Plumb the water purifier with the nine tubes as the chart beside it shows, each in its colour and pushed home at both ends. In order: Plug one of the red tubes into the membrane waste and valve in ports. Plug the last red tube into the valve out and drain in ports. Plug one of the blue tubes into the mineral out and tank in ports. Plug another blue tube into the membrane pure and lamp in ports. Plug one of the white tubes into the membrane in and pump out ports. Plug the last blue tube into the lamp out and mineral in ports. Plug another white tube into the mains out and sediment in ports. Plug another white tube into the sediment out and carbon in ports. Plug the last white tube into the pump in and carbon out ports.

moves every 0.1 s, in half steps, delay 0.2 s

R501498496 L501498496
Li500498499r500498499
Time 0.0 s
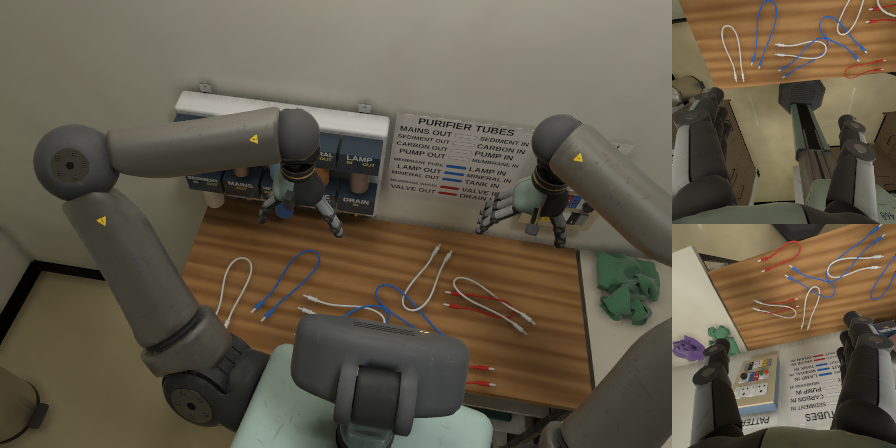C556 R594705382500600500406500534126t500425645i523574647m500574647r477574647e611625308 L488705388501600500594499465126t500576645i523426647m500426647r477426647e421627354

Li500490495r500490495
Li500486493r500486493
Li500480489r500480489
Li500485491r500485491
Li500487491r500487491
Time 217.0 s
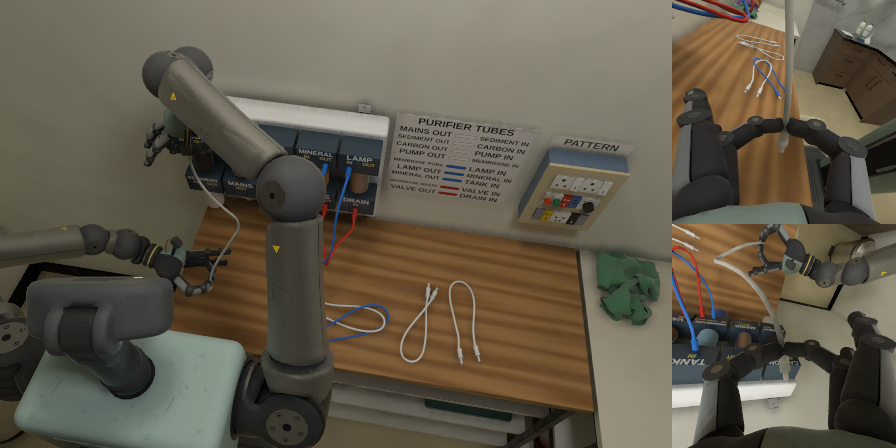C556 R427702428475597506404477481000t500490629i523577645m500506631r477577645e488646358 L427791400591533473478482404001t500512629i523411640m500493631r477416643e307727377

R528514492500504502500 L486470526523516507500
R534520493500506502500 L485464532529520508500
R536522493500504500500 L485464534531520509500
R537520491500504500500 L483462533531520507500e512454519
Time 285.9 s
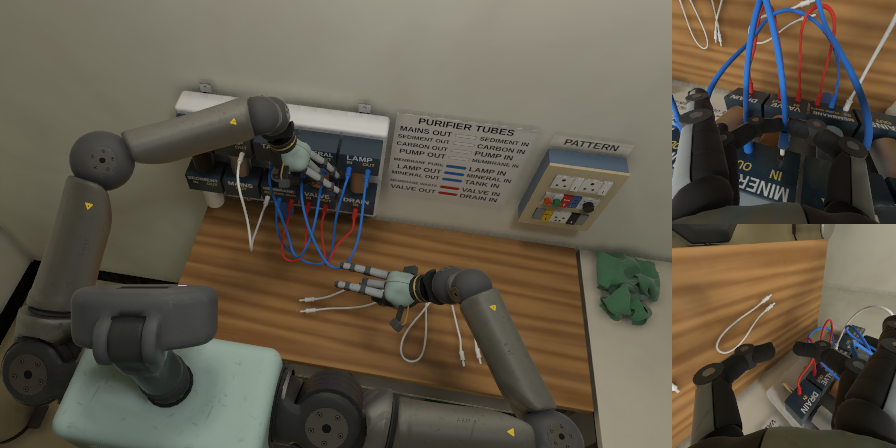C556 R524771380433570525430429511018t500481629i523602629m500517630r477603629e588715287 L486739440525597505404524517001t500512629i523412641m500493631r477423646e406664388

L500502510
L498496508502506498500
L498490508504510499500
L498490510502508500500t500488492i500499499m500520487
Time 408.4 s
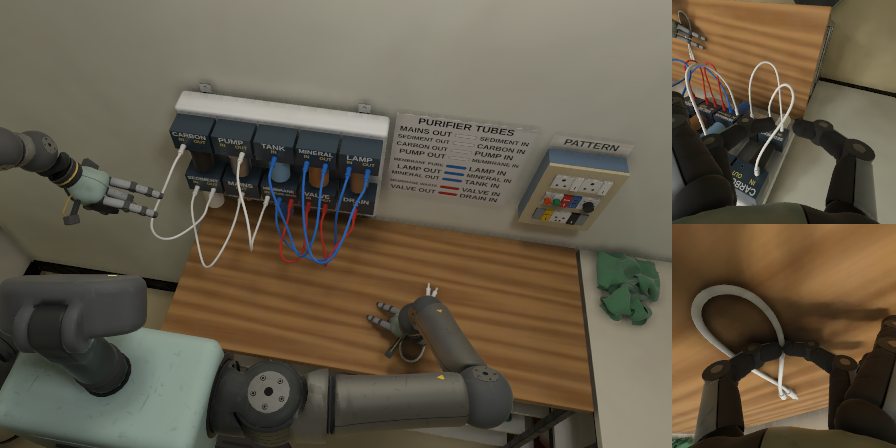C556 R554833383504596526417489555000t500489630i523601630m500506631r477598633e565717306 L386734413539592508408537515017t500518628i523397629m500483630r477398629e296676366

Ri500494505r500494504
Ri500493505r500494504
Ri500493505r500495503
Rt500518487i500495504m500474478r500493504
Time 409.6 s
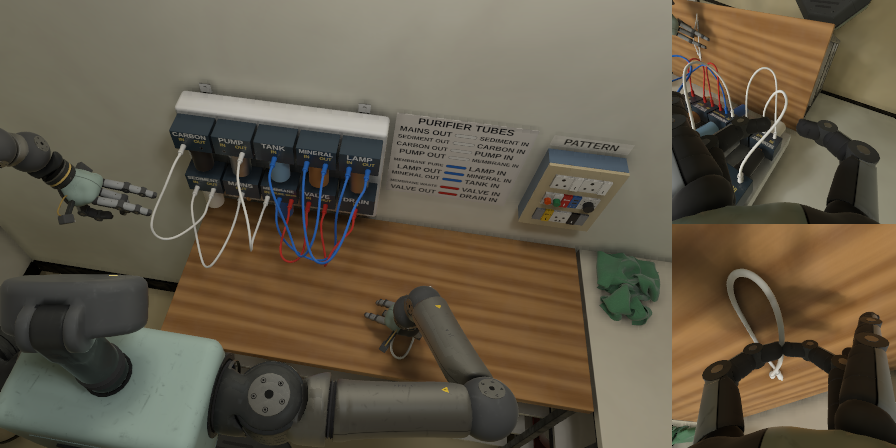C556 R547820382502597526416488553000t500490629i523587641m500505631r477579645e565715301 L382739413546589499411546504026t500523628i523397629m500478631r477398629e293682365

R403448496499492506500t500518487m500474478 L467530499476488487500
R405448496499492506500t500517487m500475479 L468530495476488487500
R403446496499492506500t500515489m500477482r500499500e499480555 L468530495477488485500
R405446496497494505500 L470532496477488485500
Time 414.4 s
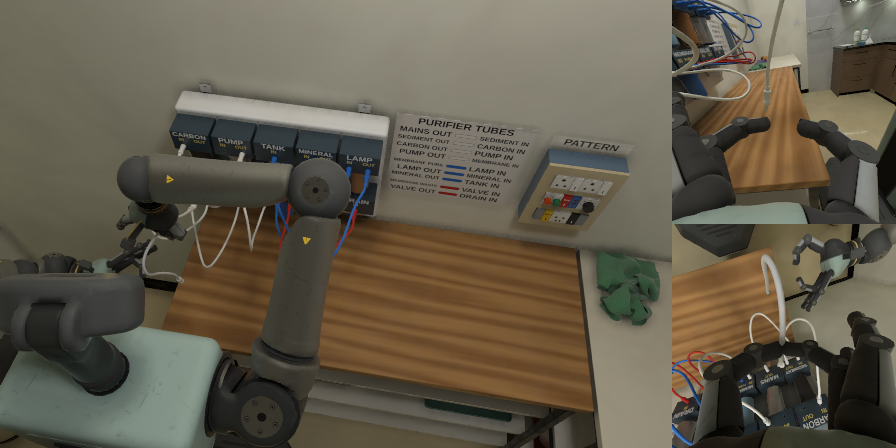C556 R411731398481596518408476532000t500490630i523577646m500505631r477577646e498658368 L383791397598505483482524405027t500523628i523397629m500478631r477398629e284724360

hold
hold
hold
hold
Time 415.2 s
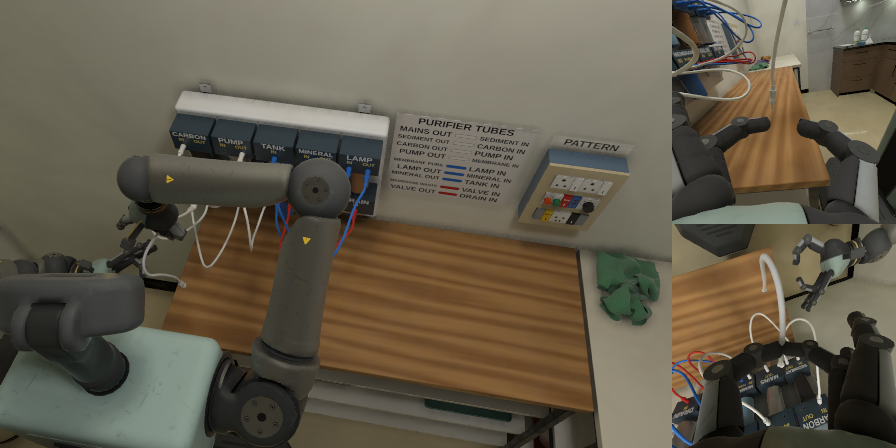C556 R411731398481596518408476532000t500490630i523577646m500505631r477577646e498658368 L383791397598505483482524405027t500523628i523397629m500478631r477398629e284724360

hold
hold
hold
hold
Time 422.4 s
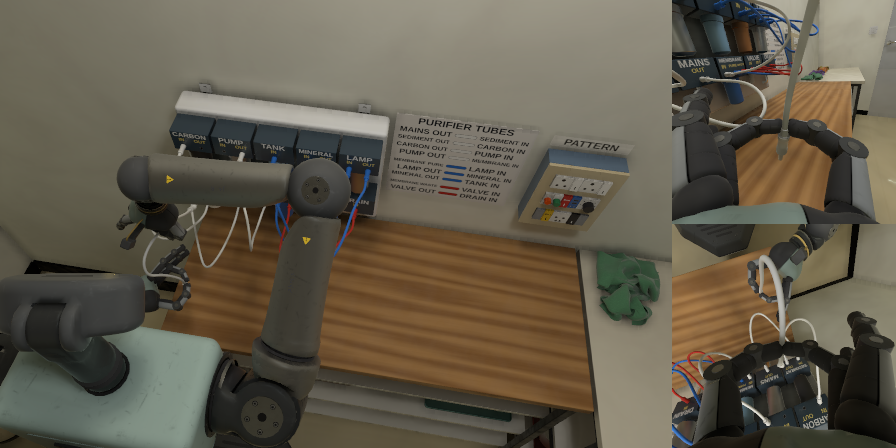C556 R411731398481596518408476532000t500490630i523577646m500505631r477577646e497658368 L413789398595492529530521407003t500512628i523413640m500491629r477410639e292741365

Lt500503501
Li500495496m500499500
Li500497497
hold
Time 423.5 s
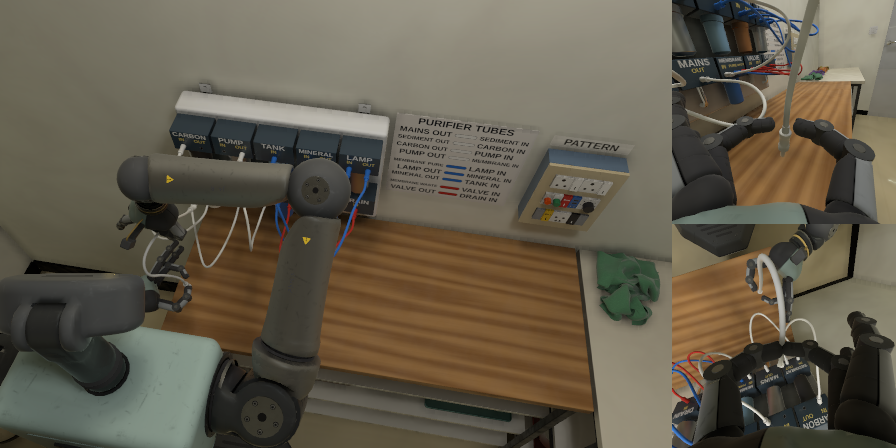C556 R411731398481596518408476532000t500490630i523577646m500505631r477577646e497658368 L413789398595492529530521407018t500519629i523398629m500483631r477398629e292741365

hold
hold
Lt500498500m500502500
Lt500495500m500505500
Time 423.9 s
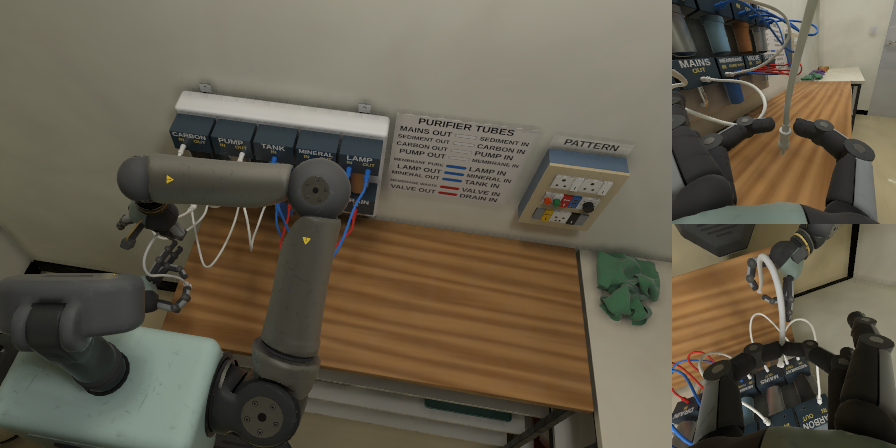C556 R411731398481596518408476532000t500490630i523577646m500505631r477577646e497658368 L413789398595492529530521407018t500519629i523398629m500483631r477398629e291740364

L500498498502500500500t500495500
Lt500496500m500505500
Lt500496500m500505500
Lm500505500
Lt500496500m500505500
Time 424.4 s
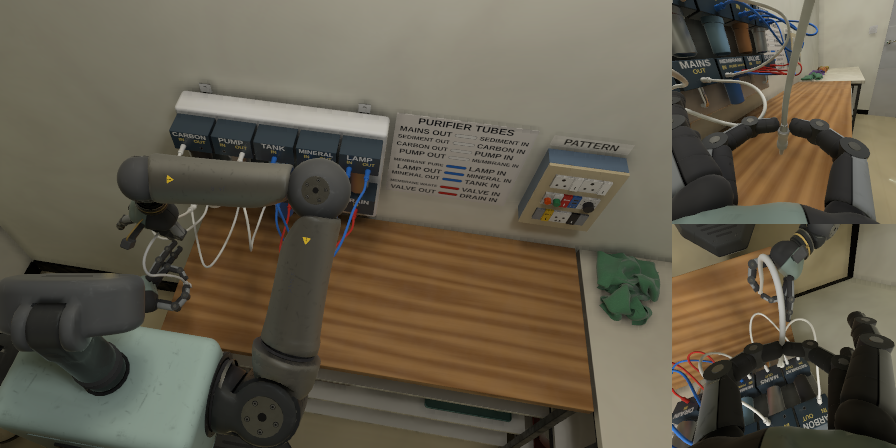C556 R411731398481596518408476532000t500490630i523577646m500505631r477577646e497658368 L413789398595492529530521407008t500514629i523398629m500488631r477398629e291740364

Lt500497498m500506497r500500501
L503498496t500490493i500502502m500517489r500503503
Lt500483488i500504503m500526480r500506505
Lt500482487i500506505m500527478r500506505
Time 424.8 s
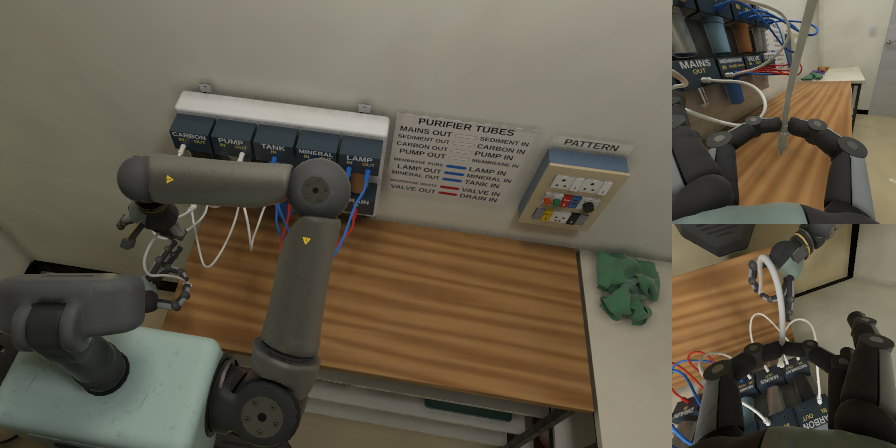C556 R411731398481596518408476532000t500490630i523577646m500505631r477577646e497658368 L413789398595492529530521407004t500512630i523398629m500491631r477398629e291740364

Lt500485490i500506505m500523483r500506505
Lt500489493i500506505m500518488r500506505
Lt500491495i500507505m500515491r500507505
Li500507504r500507505
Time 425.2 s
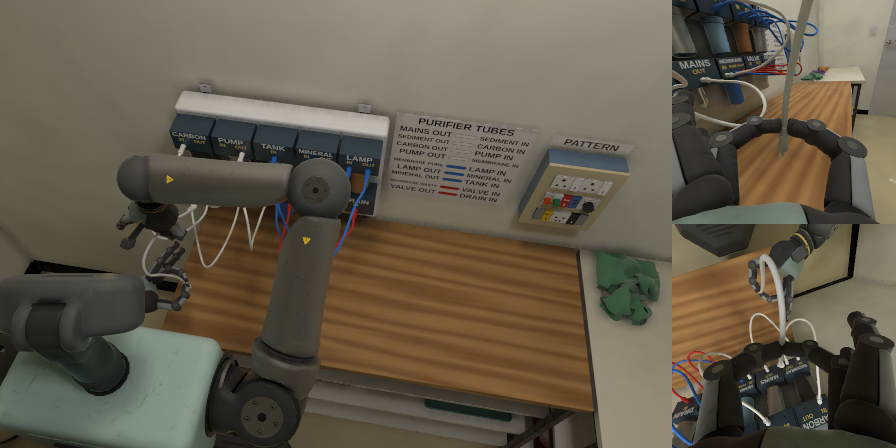C556 R411731398481596518408476532000t500490630i523577646m500505631r477577646e497658368 L413789398595492529530521407001t500511628i523404634m500492630r477404635e291740364

Li500507504
Li500507504r500505503
Lr500502501
Li500505503r500502501
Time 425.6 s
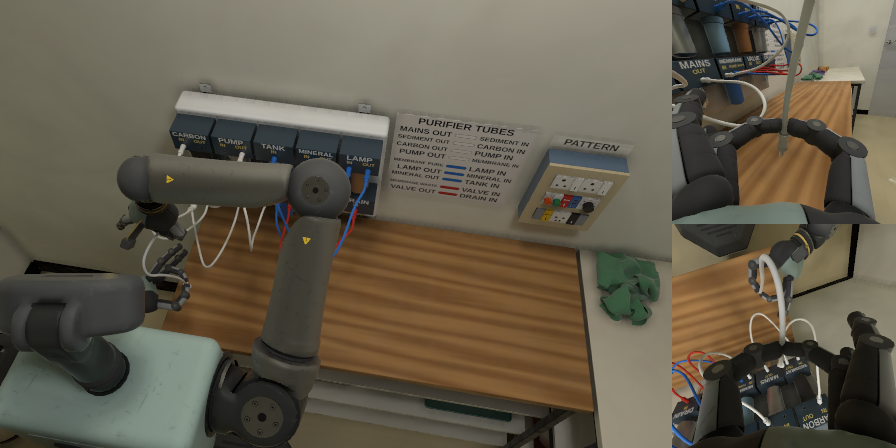C556 R411731398481596518408476532000t500490630i523577646m500505631r477577646e497658368 L413789398595492529530521407002t500511629i523412639m500492630r477411640e291740364

Li500505503r500502501
hold
Li500505503r500503501
hold
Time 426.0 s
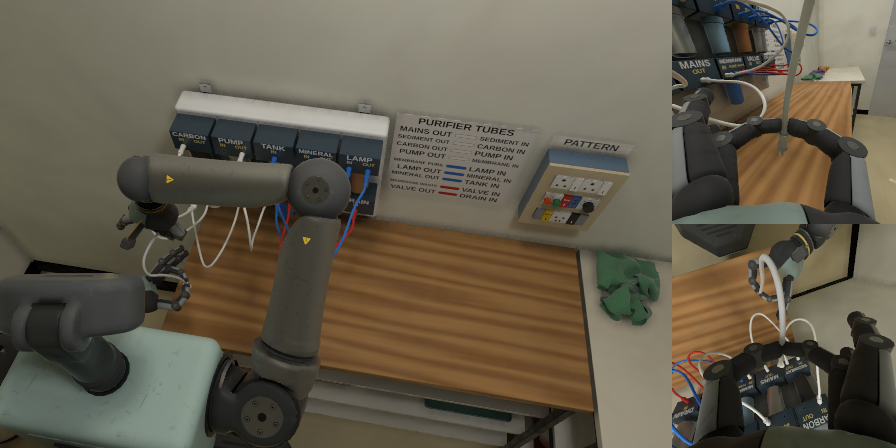C556 R411731398481596518408476532000t500490630i523577646m500505631r477577646e497658368 L413789398595492529530521407002t500511629i523418643m500492630r477415642e291740364

R503500496 L500496498r500503501
R516508493496506507500 L490484498503502507500r500504502
R533518490493512515500 L478468497507506516500
R548524487490516520500 L468452495510510522500
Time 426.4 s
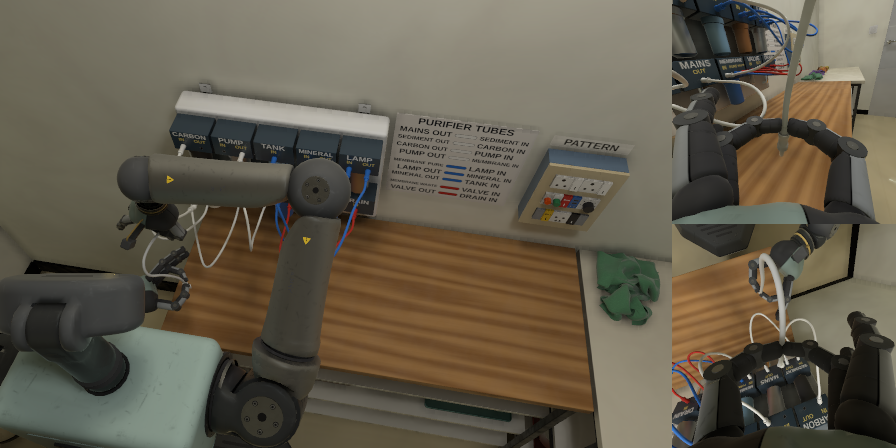C556 R411732398480596518409475533000t500490630i523577646m500505631r477577646e497658368 L412789398595493529530522407002t500511629i523422645m500492630r477418643e291740364

R552526484486518526500 L462442494511512527500
R550526486486520528500 L460438496512512529500t500490493m500517489r500502500
R546522487486520528500 L462438494512512529500
R539520488486520528500e586560469 L468440495513512527500t500487492m500520487
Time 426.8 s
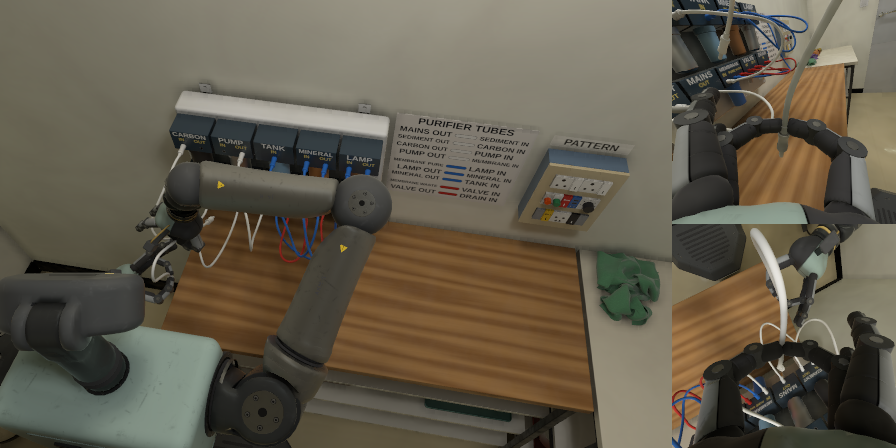C556 R420737396466593513419464547000t500490630i523577646m500505631r477577646e515668368 L404778397597508523519532407002t500512629i523422645m500492630r477421645e282726354

R537518487486520528500 L474442497510512529500t500490495i500501500m500515491r500501501
R537516489486520526500 L480442496510512529500t500489494m500517490
R537516489488520526500 L486442497512512529500t500487492m500520487r500499500
R535514489488520528500 L493442496512512529500t500488492m500519487r500499500
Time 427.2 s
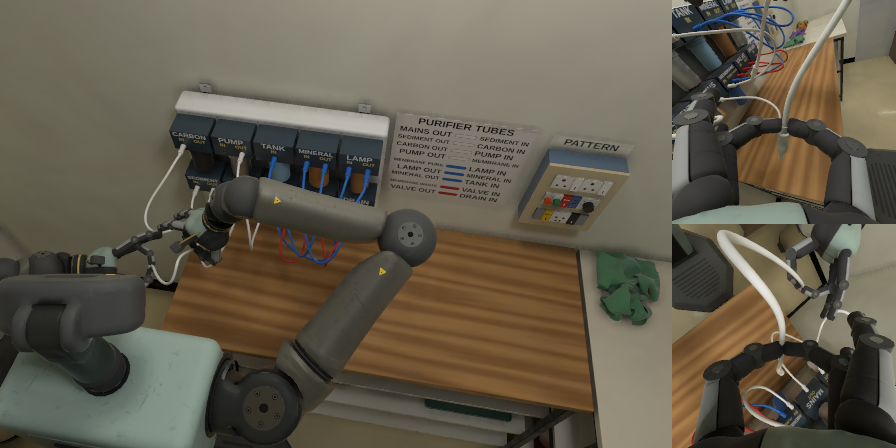C556 R429742393449585510436455562000t500490630i523577646m500505631r477577646e534682362 L398765397595527516503543410002t500512629i523423646m500492630r477423645e277715338

R533512489486520528500 L498442498512512529500t500487492m500520487
R531512490486520526500 L504444499512510529500t500485490i500499500m500523484
R528512492486520526500 L510442500512510529500t500484489m500525481r500499499
R527510489486520528500 L516444501510510529500t500482487m500527478
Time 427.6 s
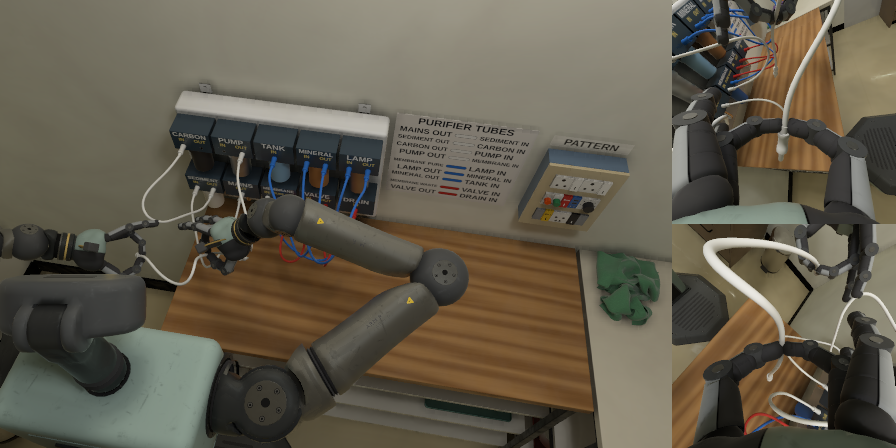C556 R435745391434574511457450575000t500490630i523577646m500505631r477577646e549696351 L396753397588546512486549414001t500511629i523423645m500492630r477424646e276712335

R527510489486520528500 L522444501512512529500m500527479
R527510489486520528500 L531444500512512529500m500527479e534466599
R526508491488520528500 L539444500511510527500t500481486m500529476e550448602
R524508491488522528500 L547442502512510529500t500483489i500502500m500526481r500501501
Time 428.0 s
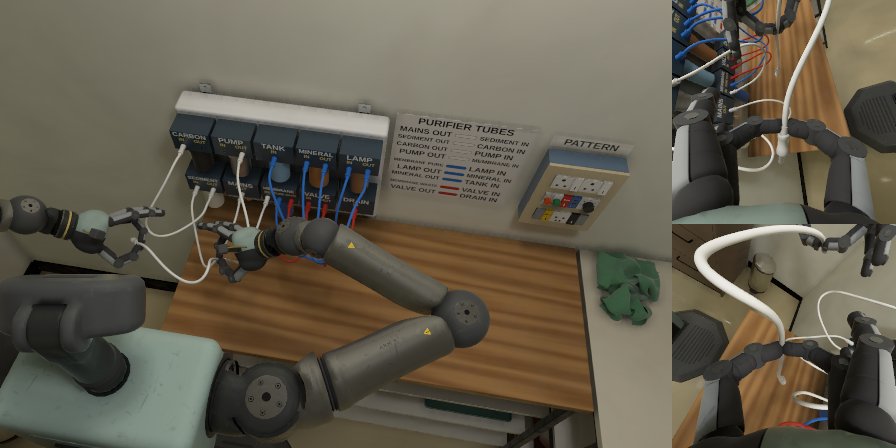C556 R441747390422561515480452586000t500490630i523577646m500505631r477577646e558706336 L400741397577563510468551420001t500511628i523422645m500493629r477423645e279709349

R522508490486522526500 L551446500512510529500t500486491m500521485
R522508490486520526500 L559446502511512527500t500490494i500502501m500517490r500503501
R520506490488520528500 L565444503511512527500t500491495m500515492r500501500
R519506490488520528500 L567444502512510529500i500499500m500515491
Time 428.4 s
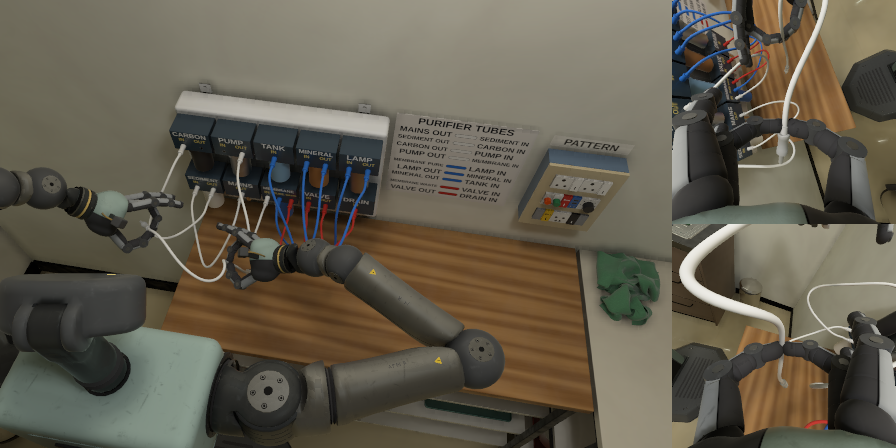C556 R446749389414546523503460592000t500490630i523577646m500505632r477577646e563713321 L410729398562578510451549428001t500511628i523424646m500493629r477423646e292696372

R519506490486520528500 L567446500512510529500t500490494r500498499e618390539
R519504490486520528500 L569446500512512529500e617378506
R517504489486520526500 L567446500512512529500e616376481
R517504489486520526500 L566448499513510527500t500489493i500499499m500517489r500499500e616384461
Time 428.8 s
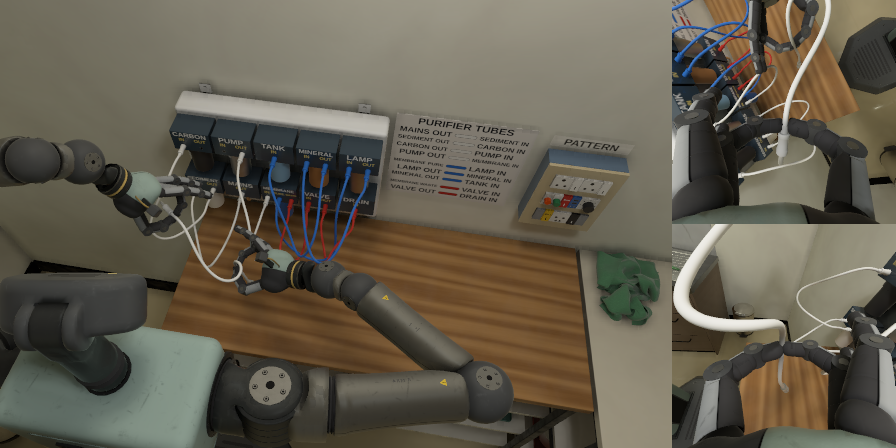C556 R450750387410530533525473593000t500490630i523577646m500505632r477577646e565716307 L425717399545588512435542436002t500512629i523424646m500492630r477424646e317674386

R514504491488520528500 L565448501511510527500e620392443
R512504490488520526500 L559452500511510525500t500490494m500515491e614408432
R511504494489518522500 L553458501510508522500t500489493i500499500m500517489e605426428
R507502497492512517500 L538466502507506518500t500490494m500515491e585452444
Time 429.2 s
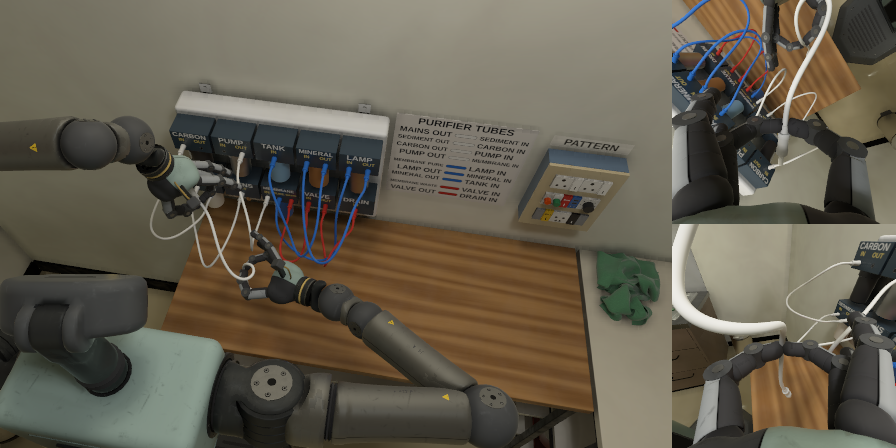C556 R454751386411515544543489590000t500490630i523577646m500505632r477577646e565716298 L439706400526595517422531445001t500512629i523423645m500492630r477423645e343648378

R504502499496508511500 L524476501506504511500
R500502500497504505500 L510488500
R496500499 L500496500502500500500
hold
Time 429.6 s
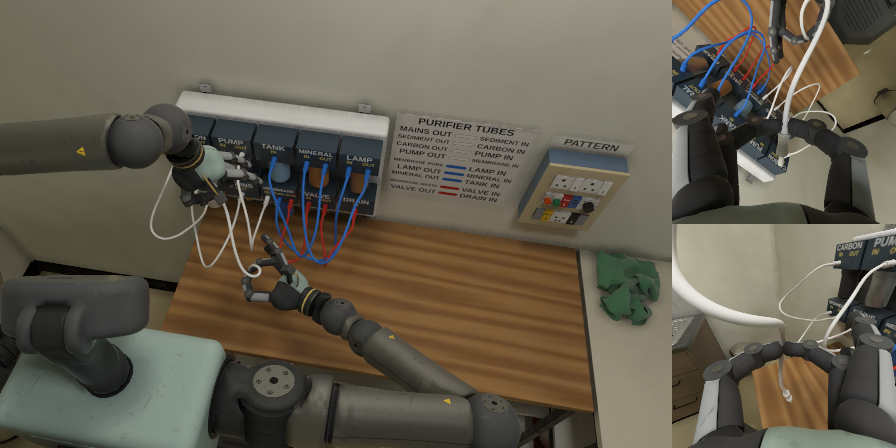C556 R457751385414507551551499586000t500490630i523577646m500505632r477577646e565717295 L448699400516597521417524450002t500512629i523422645m500492630r477423645e362637366

hold
hold
hold
hold
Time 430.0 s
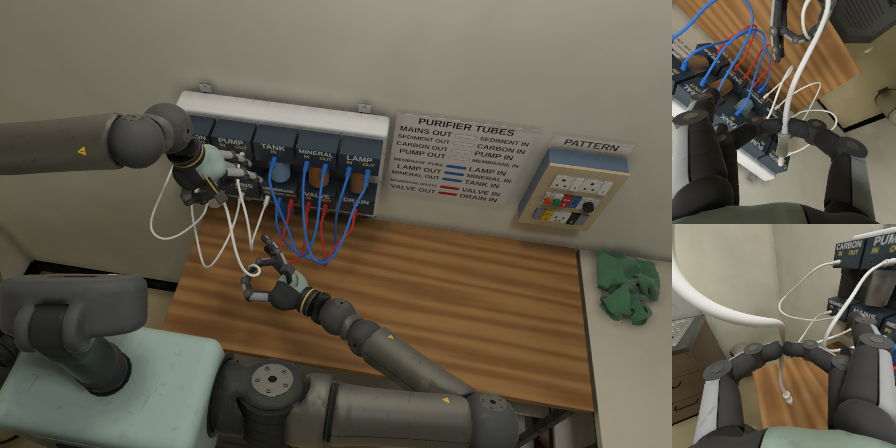C556 R456751386414507551551500586000t500490630i523577646m500505632r477577646e565717295 L447699400516596521417524450002t500512629i523422645m500492630r477423645e363636365

L494500499
L492500498
hold
hold
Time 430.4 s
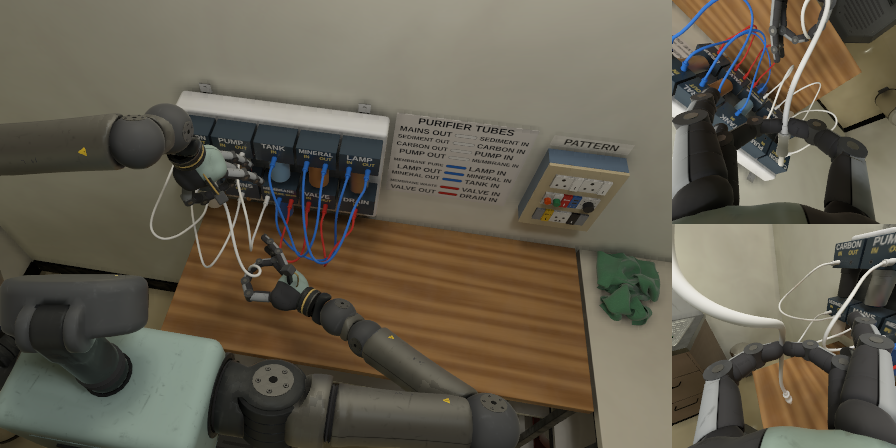C556 R456751386414507551551500586000t500490630i523577646m500505632r477577646e565717295 L447699400516596521417524450002t500512629i523422645m500492630r477423645e363636366

hold
Rt500511493i500501499m500484489r500501499
Rt500504495i500509495m500493493r500509495
Rt500493498i500514492m500508498r500517490
Rt500487500i500519489m500516499r500523485
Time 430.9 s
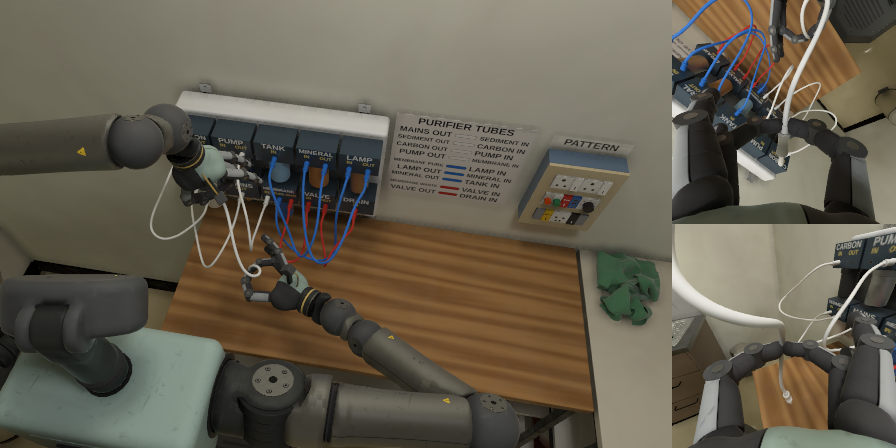C556 R456751385414507551551500586000t500490630i523578645m500505632r477578645e565717295 L447699400516596521417524450002t500512629i523422645m500492630r477423645e362636366

Rt500486501i500517489m500516500
Rt500490501i500512491r500509493
Rt500495500m500504500r500504497
Rt500499500
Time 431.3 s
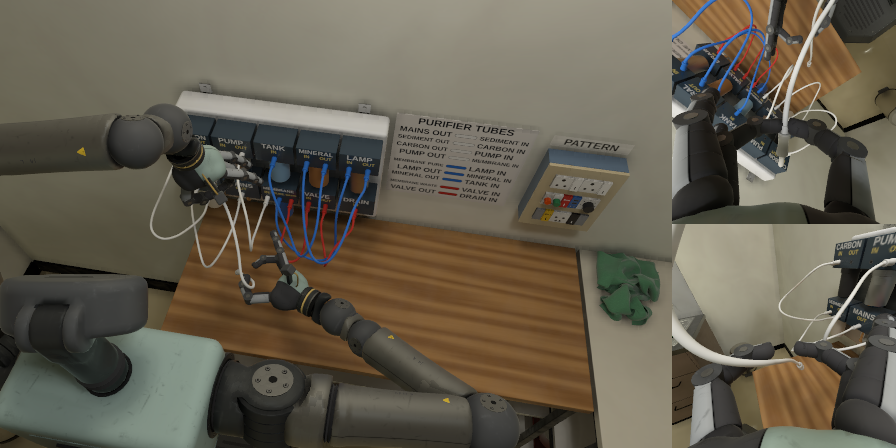C556 R456751386414507551551500586023t500479629i523599633m500520631r477600631e565717295 L447699400516596521417524450002t500512629i523422645m500492630r477423645e362636366

hold
hold
hold
hold
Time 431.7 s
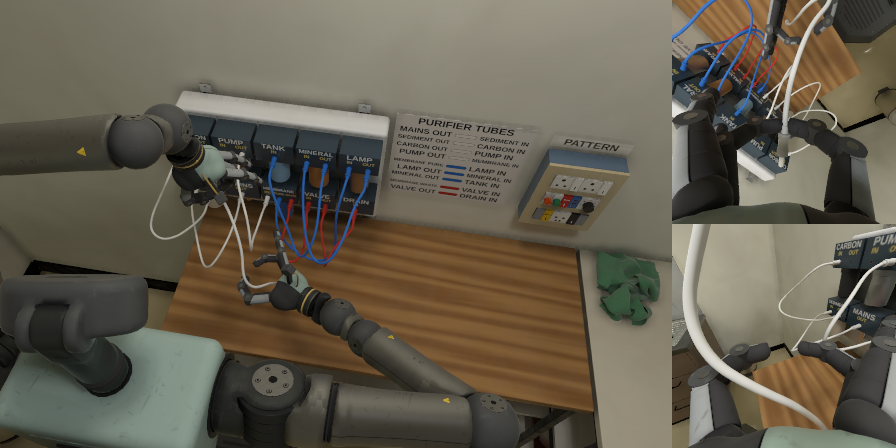C556 R456751386414507551551500586028t500476629i523602629m500522630r477603629e565717295 L447699400516596521417524450002t500512629i523422645m500492630r477423645e362636366

hold
hold
hold
hold
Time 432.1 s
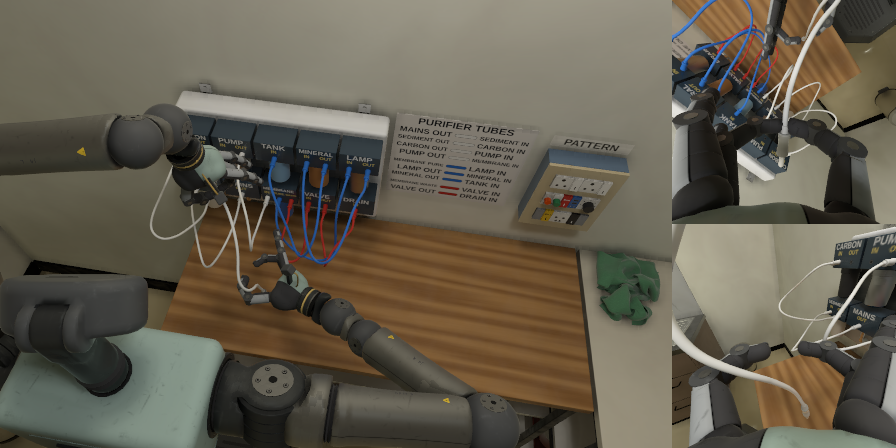C556 R456751386414507551551500586028t500477629i523602629m500522630r477603629e565717295 L447699400516596521417524450002t500512629i523422645m500492630r477423645e362636366

hold
hold
hold
hold
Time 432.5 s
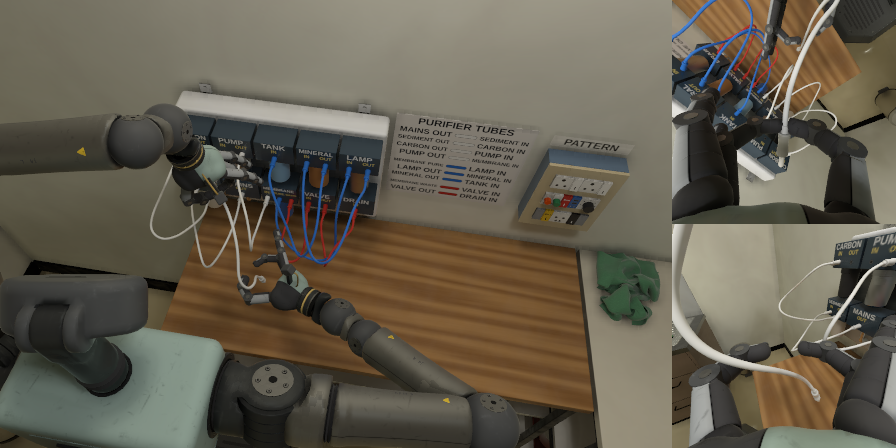C556 R456751386414507551551500586028t500477629i523602629m500522630r477603629e565717295 L447699400516596521417524450002t500512629i523422645m500492630r477423645e362636366

R494498499
R492498500
hold
hold
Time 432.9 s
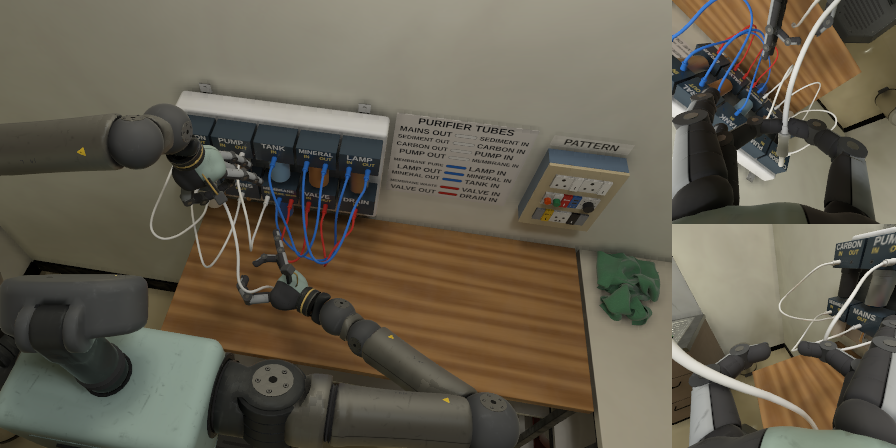C556 R456751386414507551551500586028t500477629i523602629m500522630r477603629e565717295 L447699400516596521417524450002t500512629i523422645m500492630r477423645e362636366

hold
hold
hold
hold
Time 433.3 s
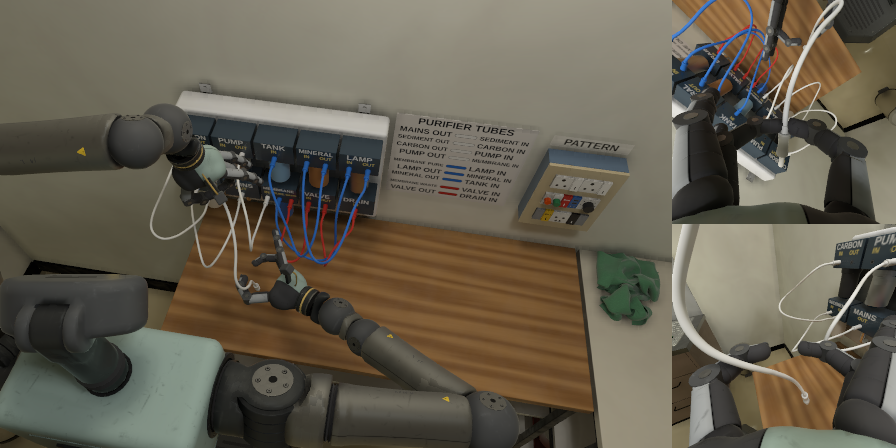C556 R456751386414507551551500586028t500477629i523602629m500522630r477603629e565717295 L447699400516596521417524450002t500512629i523422645m500492630r477423645e362636366

hold
hold
hold
hold
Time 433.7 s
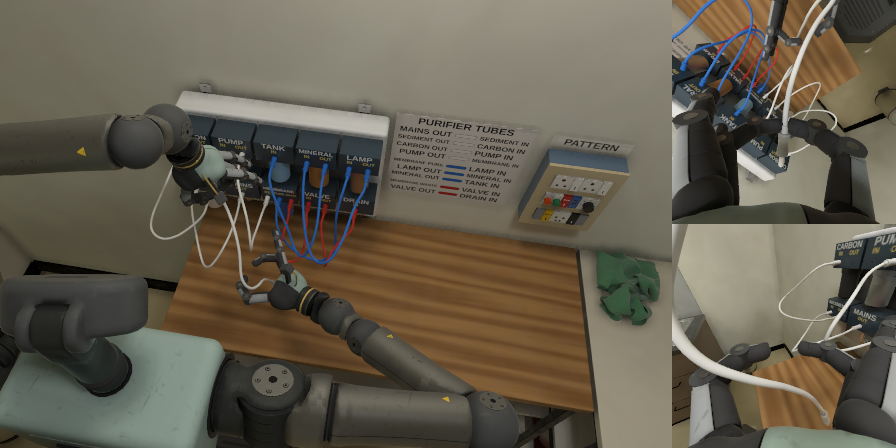C556 R456751386414507551551500586028t500477629i523602629m500522630r477603629e565717295 L447699400516596521417524450002t500512629i523422645m500492630r477423645e362636366

hold
hold
hold
hold
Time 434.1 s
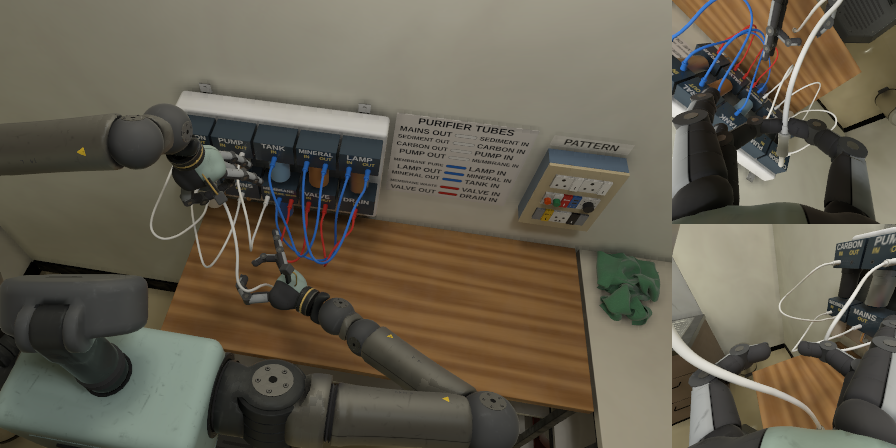C556 R456751386414507551551500586028t500477629i523602629m500522630r477603629e565717295 L447699400516596521417524450002t500512629i523422645m500492630r477423645e362636366

hold
hold
hold
hold
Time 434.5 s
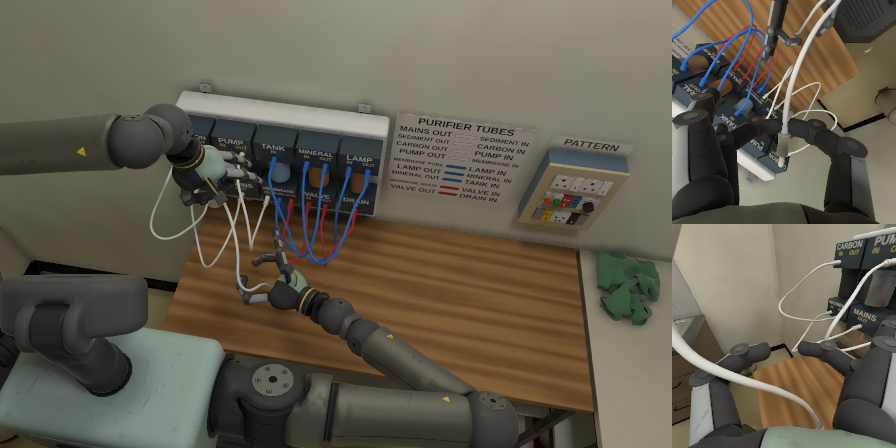C556 R456751386414507551551500586028t500477629i523602629m500522630r477603629e565717295 L447699400516596521417524450002t500512629i523422645m500492630r477423645e362636366

hold
hold
hold
hold
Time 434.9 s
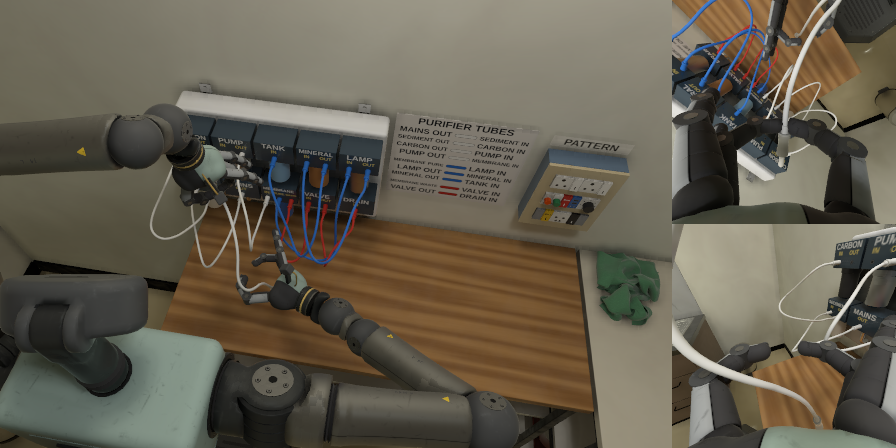C556 R456751386414507551551500586028t500477629i523602629m500522630r477603629e565717295 L447699400516596521417524450002t500512629i523422645m500492630r477423645e362636366

hold
hold
hold
hold
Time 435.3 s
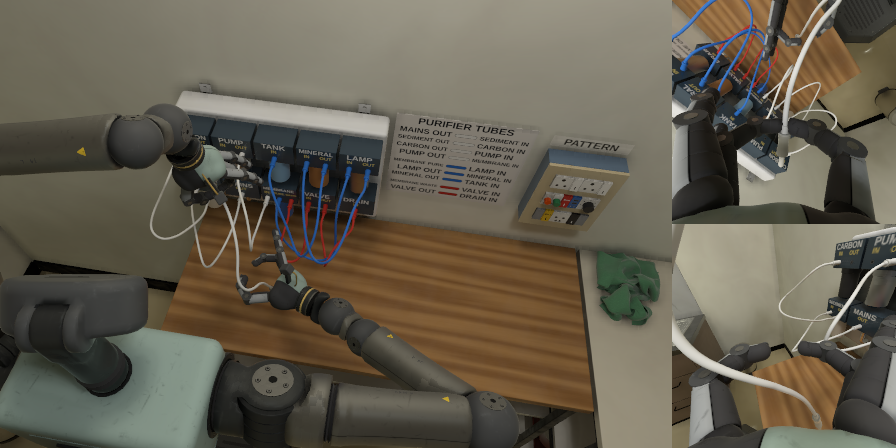C556 R456751386414507551551500586028t500477629i523602629m500522630r477603629e565717295 L447699400516596521417524450002t500512629i523422645m500492630r477423645e362636366

hold
hold
hold
hold
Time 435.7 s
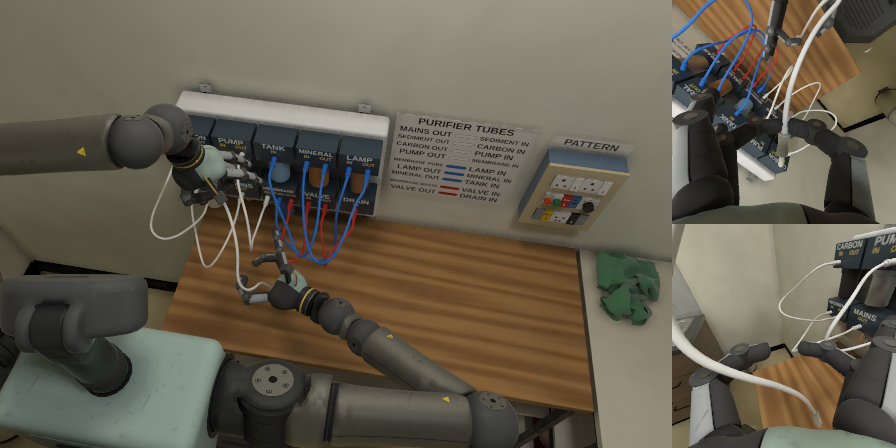C556 R456751386414507551551500586028t500477629i523602629m500522630r477603629e565717295 L447699400516596521417524450002t500512629i523422645m500492630r477423645e362636366

hold
hold
hold
hold
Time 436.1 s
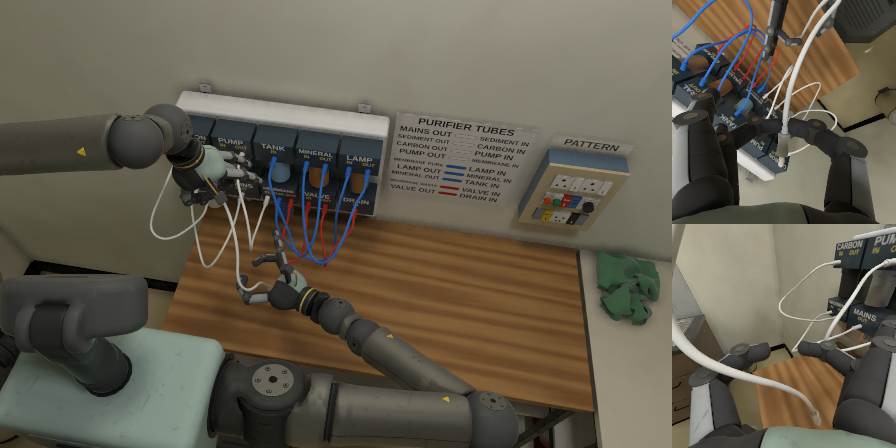C556 R456751386414507551551500586028t500477629i523602629m500522630r477603629e565717295 L447699400516596521417524450002t500512629i523422645m500492630r477423645e362636366

R496516491
R495534483
R494548478
R493558474
R494562472
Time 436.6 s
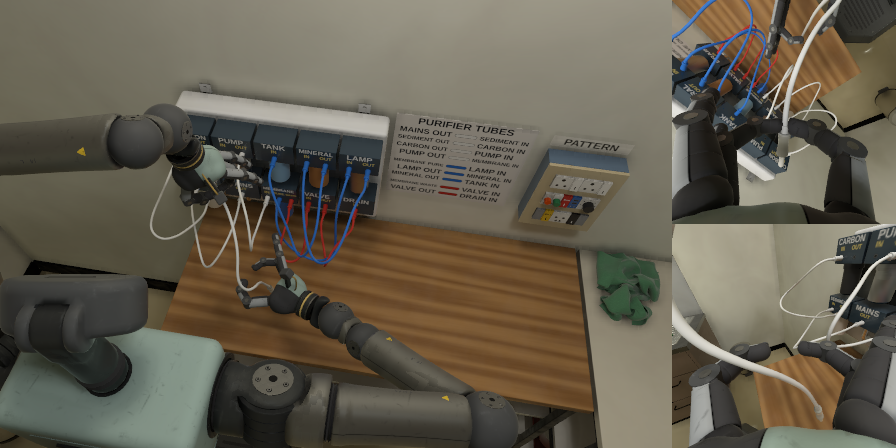C556 R455755384414507551551500586028t500477629i523602629m500522630r477603629e565718296 L447699400516596521417524450002t500512629i523422645m500492630r477423645e362636366

R496562473
R505564475
R517558475
R531552478
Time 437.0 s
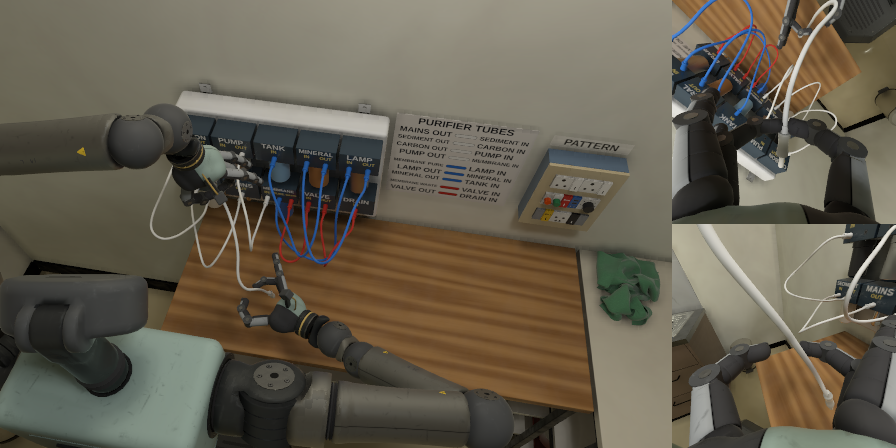C556 R455769379414507551551500586028t500477629i523602629m500522630r477603629e565722298 L447699400516596521417524450002t500512629i523422645m500492630r477423645e362636366

R543544482
R552538484
R556534487500502498500
R555532489
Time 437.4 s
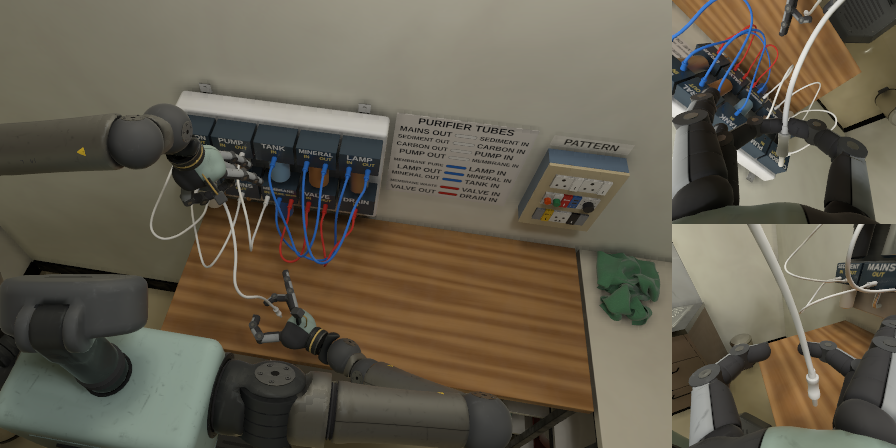C556 R462780374414507551551500586028t500477629i523602629m500522630r477603629e564723297 L447699400516596521417524450002t500512629i523422645m500492630r477423645e362636366

R553530489
R543524491
R528516494
R513508495
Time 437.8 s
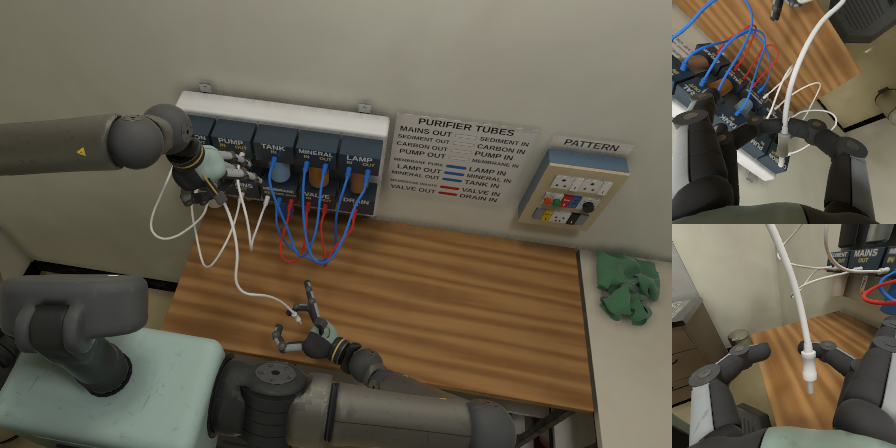C556 R475788372415507552552499586028t500477629i523602629m500522630r477603629e564721293 L447699400516596521417524450002t500512629i523422645m500492630r477423645e362636366

hold
hold
hold
hold
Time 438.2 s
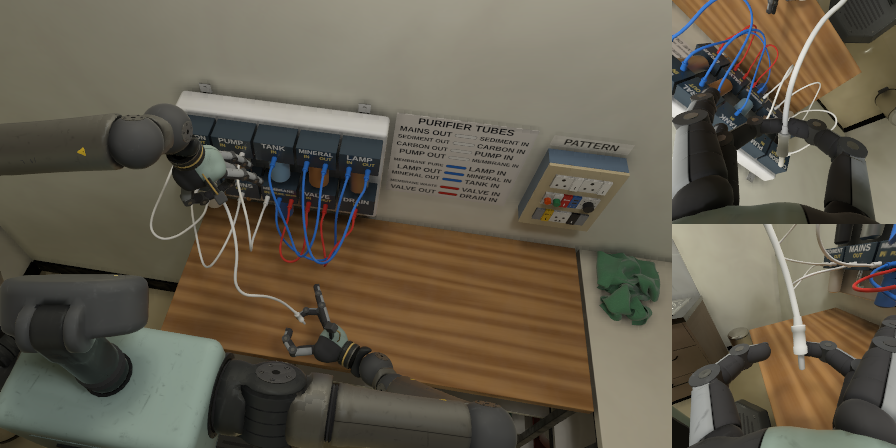C556 R479790371415507552552499586028t500477629i523602629m500522630r477603629e564720293 L447699400516596521417524450002t500512629i523422645m500492630r477423645e362636366

hold
R502502502
R505504507
R506504511
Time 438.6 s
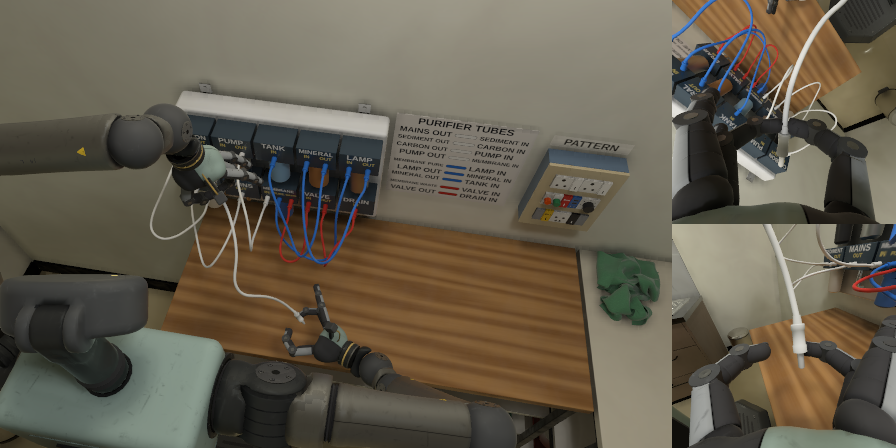C556 R479790371415508552552499585028t500477629i523602629m500522630r477603629e564720293 L447699400516596521417524450002t500512629i523422645m500492630r477423645e362636366

R507504514
R506504511
R503504507
R500500502
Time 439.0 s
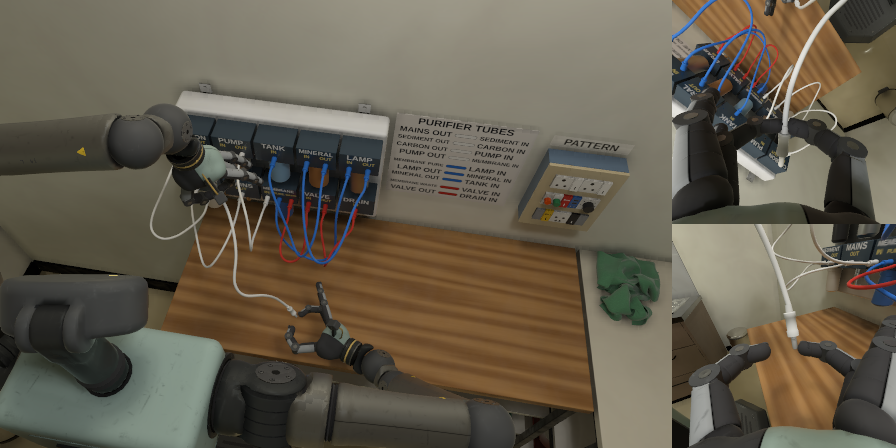C556 R480792374415508552552499586028t500477629i523602629m500522630r477603629e564722294 L447699400516596521417524450002t500512629i523422645m500492630r477423645e362636366

hold
R498498500
hold
hold
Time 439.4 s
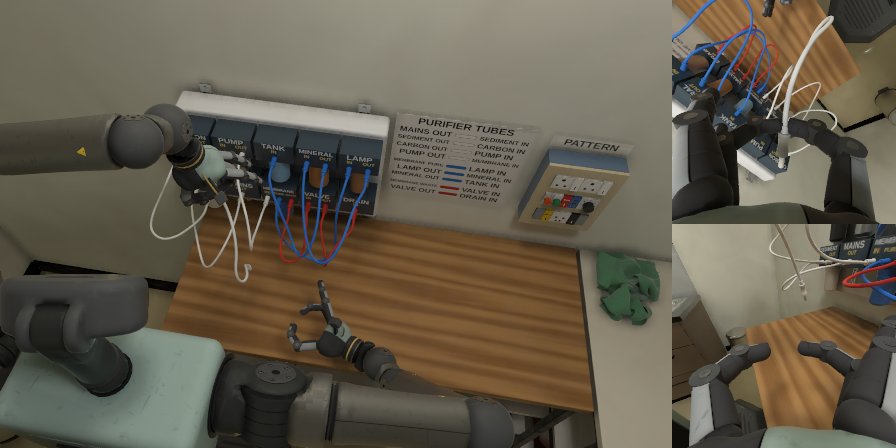C556 R481792375415507552552499586028t500477629i523602629m500522630r477603629e564722295 L447699400516596521417524450002t500512629i523422645m500492630r477423645e362636366

hold
hold
hold
hold
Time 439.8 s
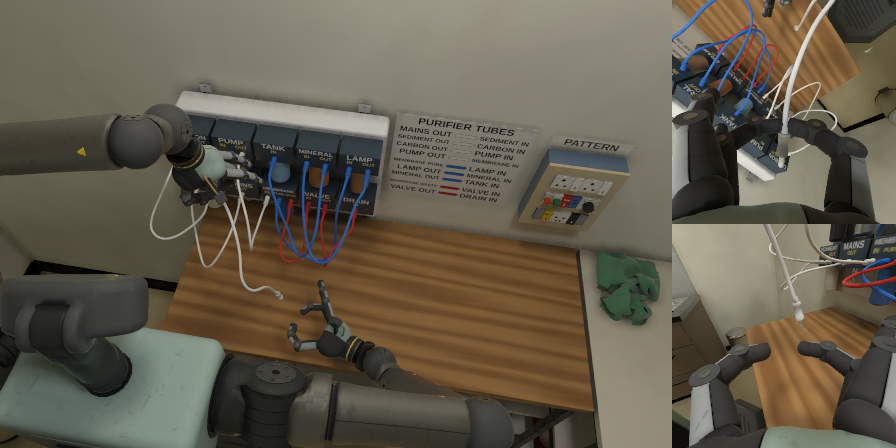C556 R481792375415508552552499585028t500477629i523602629m500522630r477603629e564722295 L447699400516596521417524450002t500512629i523422645m500492630r477423645e362636366

hold
hold
hold
hold
